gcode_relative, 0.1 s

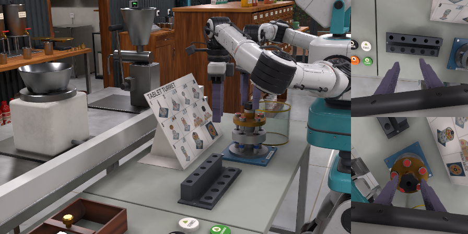R 360 -5 201, 0 1 -100, 83 -56 0, 58. L 360 325 248, 0 0 -100, 26 -97 0, 54. Base. Camera -76 1468 614, 43 -85 -29, -89 -45 -2

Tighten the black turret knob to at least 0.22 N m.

T1 G91 G1 X0.0 Y0.0 Z0.0 A0.0 B0.0 C0.2 S18.2
